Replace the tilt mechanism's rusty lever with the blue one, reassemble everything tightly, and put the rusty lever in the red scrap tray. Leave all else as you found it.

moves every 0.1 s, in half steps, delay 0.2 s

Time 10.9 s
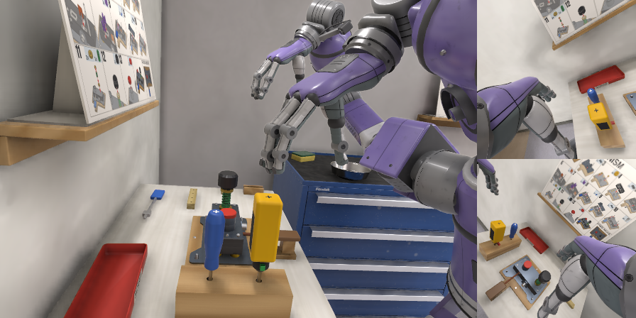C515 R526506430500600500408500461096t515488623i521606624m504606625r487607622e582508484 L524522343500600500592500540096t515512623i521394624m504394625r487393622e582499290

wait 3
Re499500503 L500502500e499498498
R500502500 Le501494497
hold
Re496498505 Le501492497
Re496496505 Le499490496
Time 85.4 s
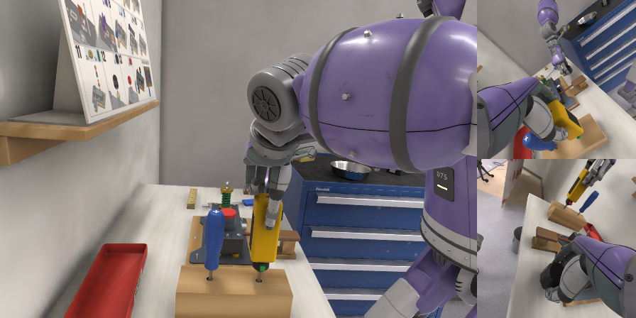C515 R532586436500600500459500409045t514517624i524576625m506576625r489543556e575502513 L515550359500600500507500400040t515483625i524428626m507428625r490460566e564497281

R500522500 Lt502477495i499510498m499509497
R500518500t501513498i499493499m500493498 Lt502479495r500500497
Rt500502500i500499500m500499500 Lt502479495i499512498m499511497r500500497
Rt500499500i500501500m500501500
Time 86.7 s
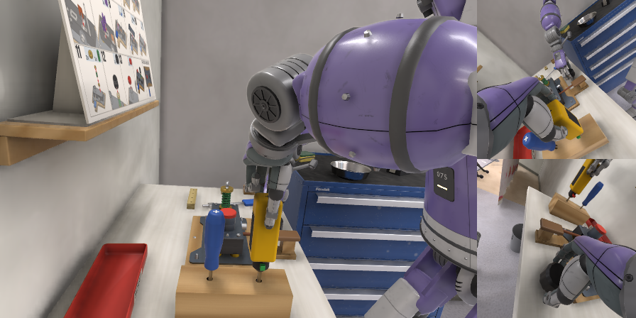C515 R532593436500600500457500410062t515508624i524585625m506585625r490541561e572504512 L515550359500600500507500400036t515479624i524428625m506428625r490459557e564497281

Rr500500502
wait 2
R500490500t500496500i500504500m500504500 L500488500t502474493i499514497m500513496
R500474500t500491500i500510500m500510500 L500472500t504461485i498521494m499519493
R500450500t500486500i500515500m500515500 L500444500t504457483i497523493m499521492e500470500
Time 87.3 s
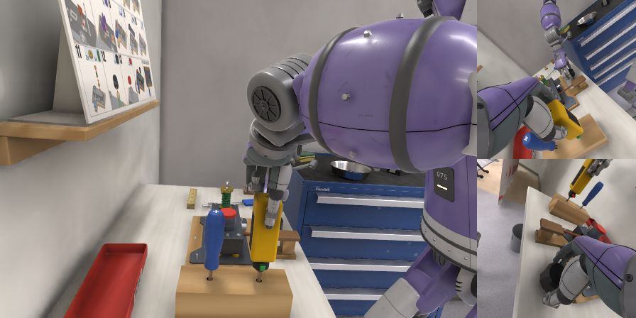C515 R532593436500600500457500410063t515508624i524585625m506585625r490540566e572504512 L515550359500600500507500400036t515479624i524428625m506428625r490457556e564497281

R498434501t500484499i500513500m500517500 L501420502t505456481i497524492m499522491e500460500
R488424503497498502500i499508500 L499408503e496458505
R476422506494496502500i500505499 L498410508t505456481e492460510
R454422513485488503500 L488418529500494500500
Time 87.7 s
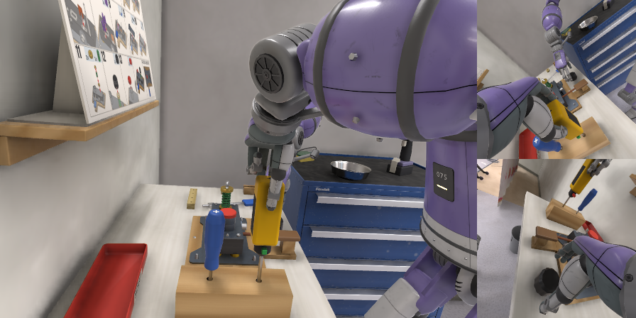C515 R532583436500600500457500410093t515493624i524601625m506601626r490540566e576501514 L515540359500600500507500400035t515479624i523428625m506428625r490457556e564492281

R437430520479482504500 L477436556500488500500
R424432523473478506500 L465456582500484500500
R419434522473476506500 L459468598501482502500e443464566
R419436522473478506500 L458476601501480502500
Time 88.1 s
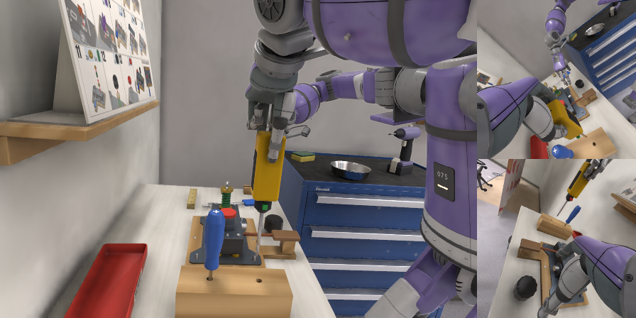C515 R523568438498600491464491407096t515488623i524605624m506606625r490540566e580498515 L513524365500600500511500401035t515479624i524428625m507428625r490457556e560485285

R420436521473478506500e450500485 L457476599501478502500
R418434520471478507500e441496479 L457472602501478502500
R418436520471478507500e432498473 L457474602501480502500
R421442518473478506500e428502466 L461478594501482502500
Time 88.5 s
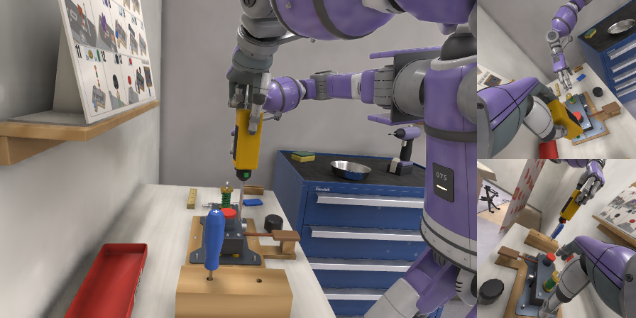C515 R507554443497596471480471406096t515488623i524606624m506606625r490540566e573498513 L505518386500600500525500403035t515479624i524428625m507428625r490457556e548478300

R429450508476480506500e430510462 L465480582501482502500
R450470482484488505500e445516467 L473484561501486502500
R474494460494496502500e466518477 L483490537501492502500
R491504456e479514485 L494494516
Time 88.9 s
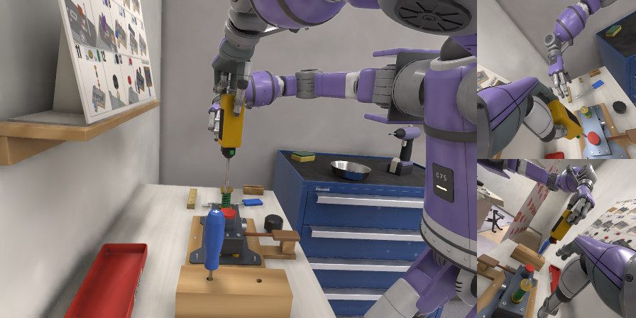C515 R490540445499588452497452412096t515488623i524606624m506606625r490540566e558498506 L496513406500600500538501407035t515479624i524428625m507428625r490457556e541472319

R498508468e491512494
R501504483 L500498500
hold
hold
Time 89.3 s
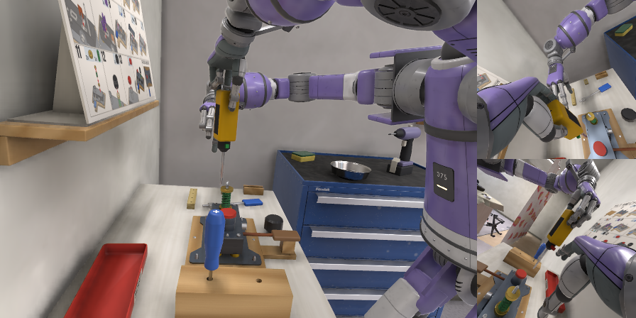C515 R486540437499586450499450414096t515488623i524606624m506606625r490540566e553501503 L494512411499600501541501409035t515479624i524428625m507428625r490457556e540470324

hold
R505500492
R508502483
R511502481
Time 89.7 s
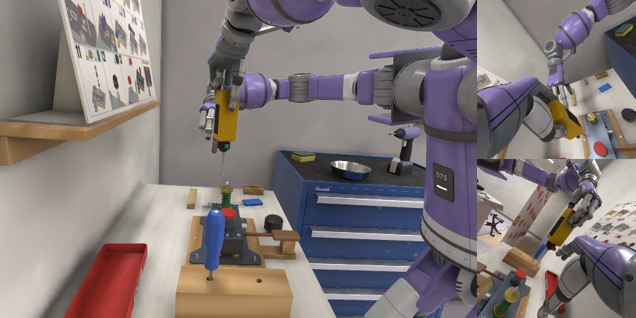C515 R487541437499586450499450414096t515488623i524606624m506606625r490540566e553502503 L494512411499600501541501409035t515479624i524428625m507428625r490457556e539470324

R508500483e503510501
R506498484
R507500486
R507500486500498500500
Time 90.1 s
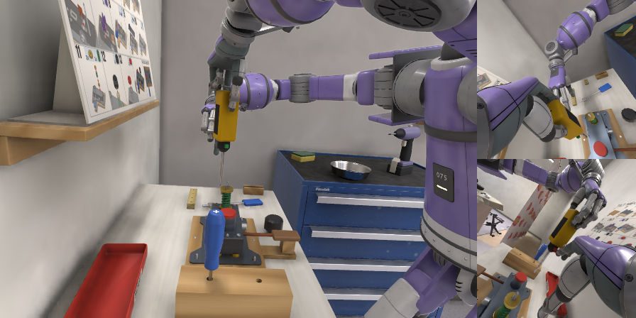C515 R488541433499586450499450414096t515488623i524606624m506606625r490540566e553503503 L494512411499600501541501409035t515479624i524428625m507428625r490457556e539470324

R506500487
R505502490i501503499
R502500496
Ri500502499
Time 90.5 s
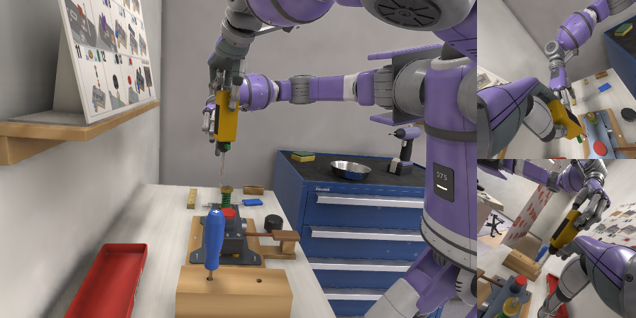C515 R489541431499586450499450414096t515488623i524605625m506606625r490540566e553503503 L494512411499600501541501409035t515479624i524428625m507428625r490457556e539470324

hold
R500500500
R497500509i501504499
R491502523i501505498 L499498498502498499500
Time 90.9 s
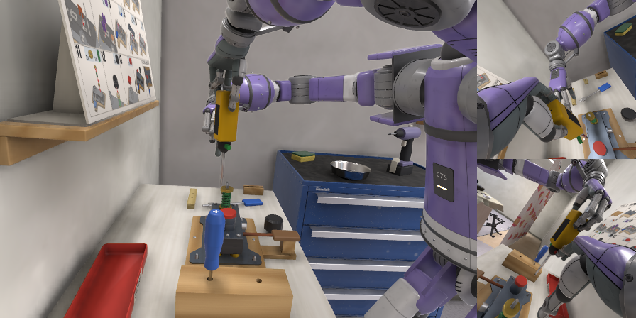C515 R490541430499586450499450414096t515488623i523603625m506606625r490540566e554503503 L494512411499600500541501409035t515479624i524428625m507428625r490457556e539470324

R487502539502504499500 L501502490502492499500
R492506553503510498500t500507501i500498501m500497500 L500506478500482500500
R509514561512526497500t500512502i500491502m500492500 L502514458500468500500t506456481m498523491
R529522567522542493500t500515501i500486502m500488500 L501524442500454500500
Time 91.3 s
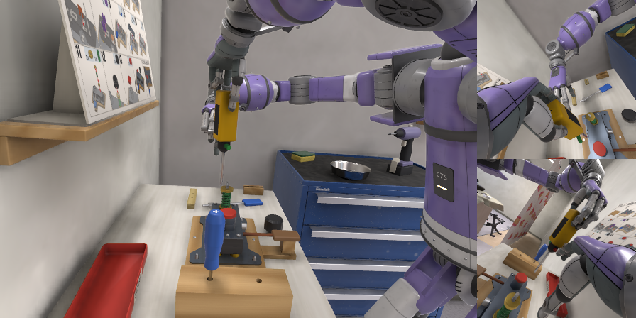C515 R488541435499587450498450413096t515488623i524607624m506606625r490540566e554503503 L494512410500600501543501410035t515479624i524428625m507428625r490457556e540470323

R542526568525554491500t500512500i500487500m500488500 L503540438499450498500e528474458
R545530569525556491500t500509500i500490500m500488500 L501552447499456498500e523480469
R541530566525554491500t500504500i500491500m500490500 L500562467500472500500
R535526558523548492500t500503500i500495500m500495500 L498564487500488500500
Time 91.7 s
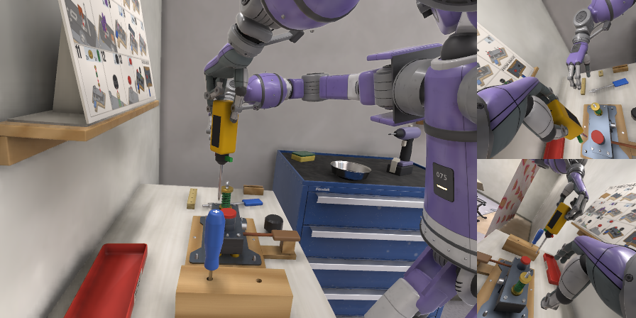C515 R492545449492592463472462412075t515504625i524593626m506594625r490540566e569500511 L494518400500600501567501426035t517479625i524428625m505429625r490457556e544466314

R525516539516532495500i500501500m501500500 L500548500
R516510525509520496500t500510499i500499500m500497499r500500499 L500532500
R508504512504510499500t500501500m500499500r499500500 L501512502
Rt500507500i500494500m500495500r500500499
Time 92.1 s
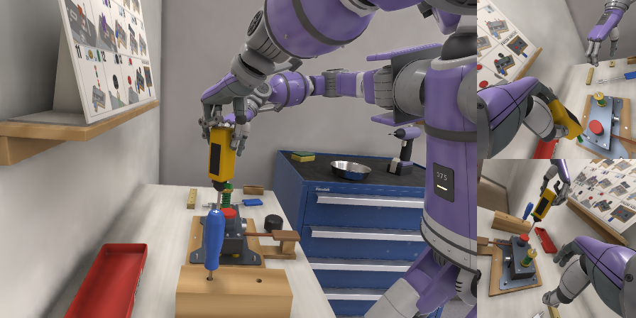C515 R500551461487597481442477421062t515509625i524586626m506586625r490540566e585495516 L494531395500600501576501435035t517479625i524428625m505429625r490457556e544469312

Rt500496500i500499500m500500501r500500501
Rm500501500
L500498500t503456481m500521491
L500504500
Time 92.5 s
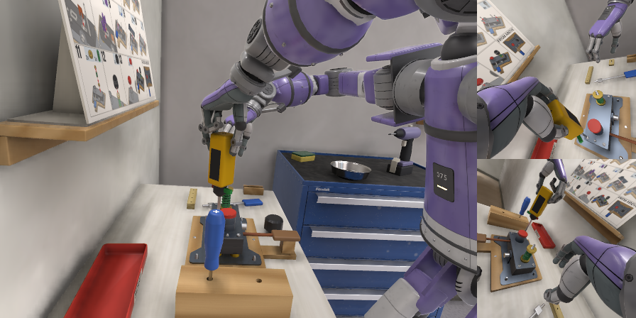C515 R500551463487598484439479424054t515514624i524582626m506582625r490540566e587494516 L494532396500600501576501435035t517479625i524428625m505429625r490457556e544470312

L500510500
L500512500
L500512500
L502512499
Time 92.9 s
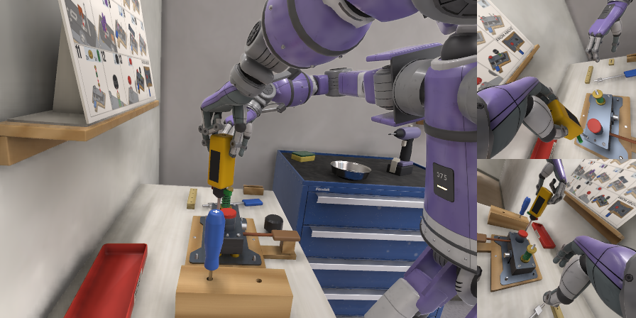C515 R500551463487598484439479424060t515510624i524584626m506585625r490540567e587494516 L494534396500600501576501435035t516479625i524428625m506429625r490457556e544470312

L502516499
hold
L501516497
hold
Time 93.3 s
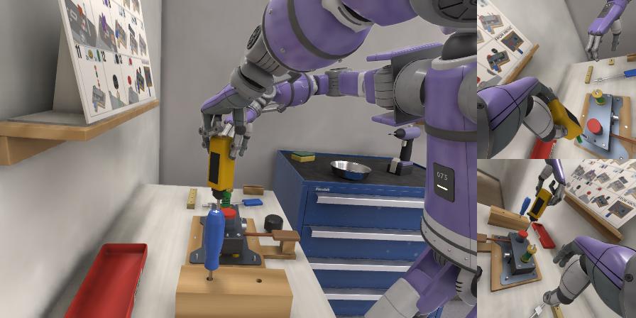C515 R501551463487598484439479424060t515510624i524584626m506585625r490540567e587494516 L494535396499600501576502435035t515479624i524429625m506429625r490457556e543471312

hold
L501514497
hold
hold
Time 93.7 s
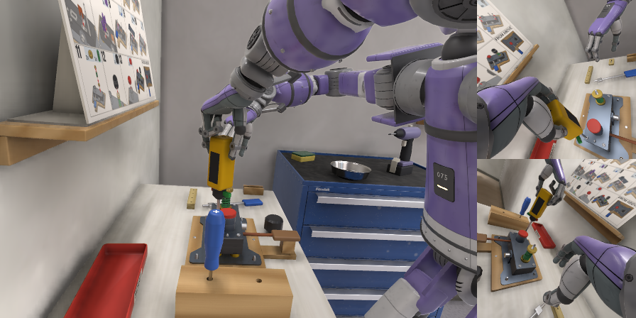C515 R501551463487598484439479424060t515510624i524584626m506585625r490540567e587494516 L494535396499600501576502435035t515479624i524429625m506429625r490457556e543471312

hold
hold
hold
L501516494
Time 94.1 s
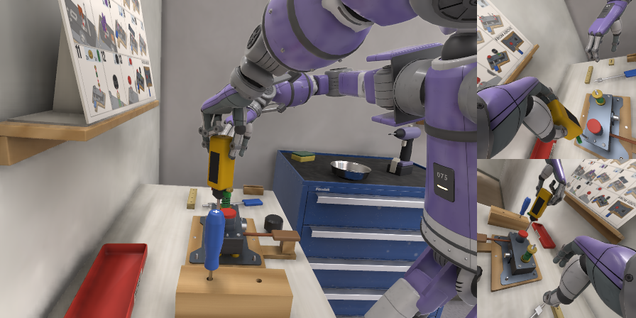C515 R501551463487598484439479424060t515510624i524584626m506585625r490540567e587494516 L494534396499600501576501435035t515479624i524429625m506429625r490457556e543471312

L501514494
hold
hold
hold
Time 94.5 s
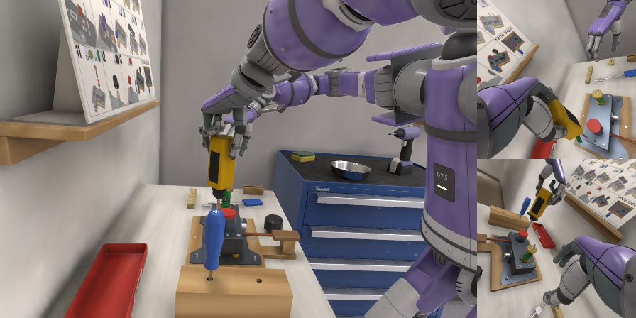C515 R501551463487598484439479424060t515510624i524584626m506585625r490540567e587494516 L494534396499600501576502435035t515479624i524429625m506429625r490457556e544471312

hold
hold
hold
L502514496
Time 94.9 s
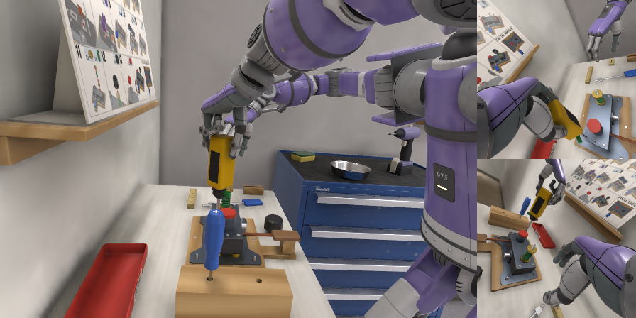C515 R501551463487598484439479424060t515510624i524584626m506585625r490540567e587494516 L494534396499600501576502435035t515479624i524429625m506429625r490457556e544471312

hold
hold
hold
hold
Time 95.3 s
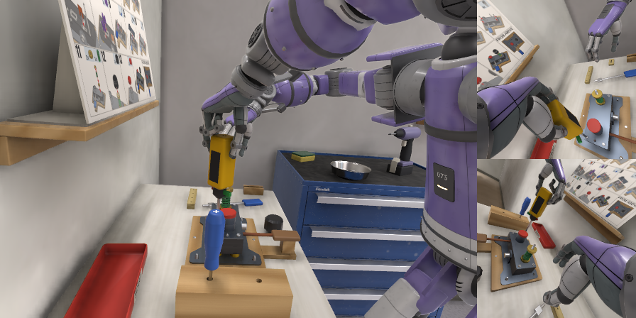C515 R501551463487598484439479424060t515510624i524584626m506585625r490540567e587494516 L495534395499600501576502435035t515479624i524429625m506429625r490457556e544471312

hold
hold
hold
hold
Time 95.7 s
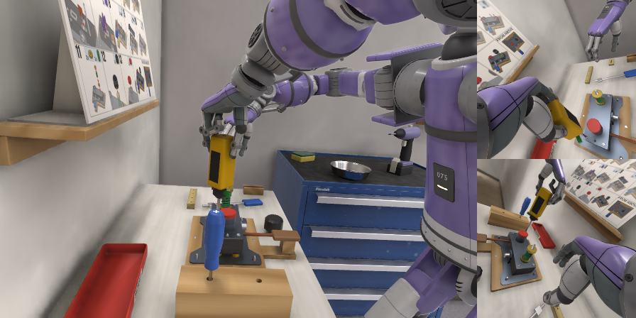C515 R501551463487598484439479424060t515510624i524584626m506585625r490540567e587494516 L495534395499600501576502435035t515479624i524429625m506429625r490457556e544471312

hold
hold
L499502498
L499488498
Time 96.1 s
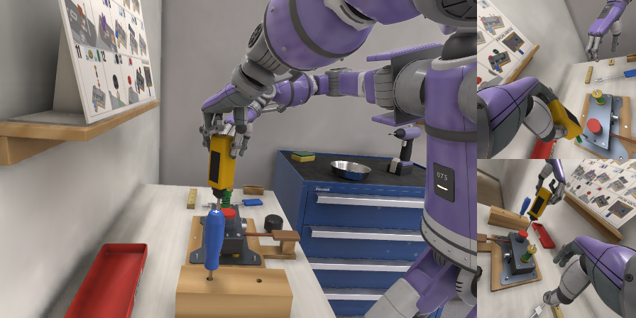C515 R501551463487598484439479424060t515510624i524584626m506585625r490540567e587494516 L495534395499600501576502435035t515479624i524429625m506429625r490457556e544471312

L499472498
R500500500 L502462499
L509472496
L518490495497500499500
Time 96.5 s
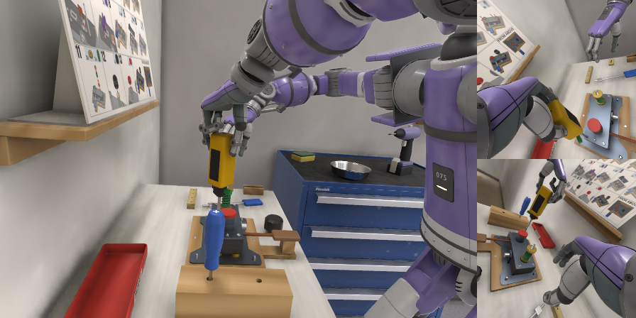C515 R500551463487598484439479424060t515510624i524584626m506585625r490540567e587494516 L494532395500600501576501435035t515479624i524429625m506429625r490457556e544470311

L536498496
L548502500499500498500e513480491
L549508506499500498500e508486497
L538512514e499496506
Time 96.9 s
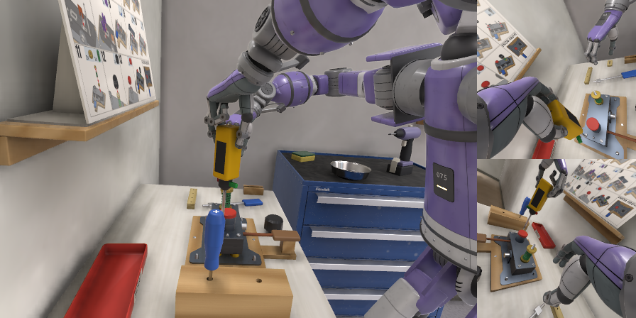C515 R500551463487598484439479424060t515510624i524584626m506585625r490540567e587494516 L498528394500600500576500435035t515479624i524429625m506429625r490457556e546467310

L522516512e495502508
L509516506
L503510501
L500502500
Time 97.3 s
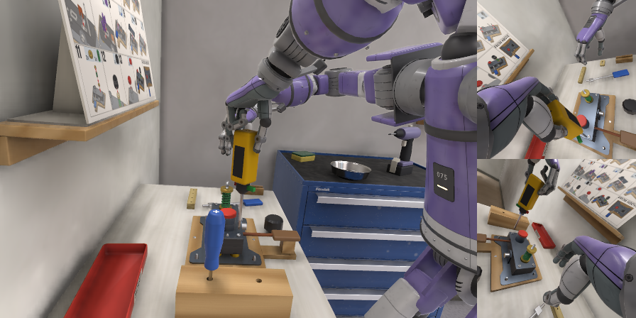C515 R500551463487598484439479424060t515510624i524584626m506585625r490540567e587494516 L506531396500600499576499435035t515479624i524429625m506429625r490457556e547466310

hold
hold
L501500504
L500500507
